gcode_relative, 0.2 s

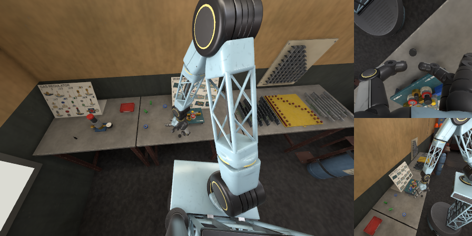R 451 216 943, 0 0 -100, 57 82 -1, 25, tips 0 -26 158, 30 122 159, 0 23 160, -30 124 158. Base. Camera 11 208 1770, 56 4 -83, 7 -100 0

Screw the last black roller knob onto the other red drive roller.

G91 G1 X-2.2 Y0.5 Z-19.4 A0.4 B0.0 C12.3 S24.9
